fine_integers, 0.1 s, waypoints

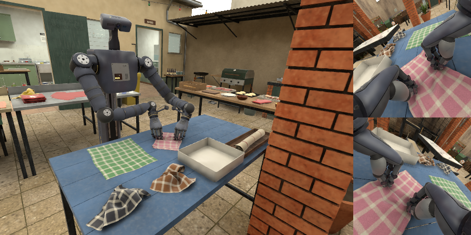R 413 98 20, 14 12 -98, 85 -53 5, 0, tips 15 39 125, 21 51 126, 5 51 124, -11 45 119, -27 49 109. L 490 167 19, -14 -12 -98, -44 90 -5, 0, tips 15 -41 125, 22 -52 126, 4 -50 124, -13 -47 122, -27 -49 109. Base. Camera 1220 -620 529, -65 69 -32, 72 69 4
41346,9830,1951,-26938,-15059,-2800,0,1511,3874,12493,2130,5147,12601,452,5108,12411,-1150,4508,11921,-2725,4928,10916,48984,16658,1936,6702,-29007,1327,0,1484,-4055,12474,2179,-5190,12612,409,-5000,12431,-1280,-4686,12206,-2728,-4893,10875,0,0,0

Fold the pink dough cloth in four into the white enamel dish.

41197,9743,3361,-26848,-15206,-2763,3,2111,8022,10115,1871,2693,11367,487,4238,11975,-1148,4489,11910,-2715,4924,10916,49055,16778,3370,6823,-29034,1326,0,2046,-8091,10135,1820,-2628,11399,484,-4119,11964,-1276,-4756,12199,-2728,-4972,10870,57,0,0
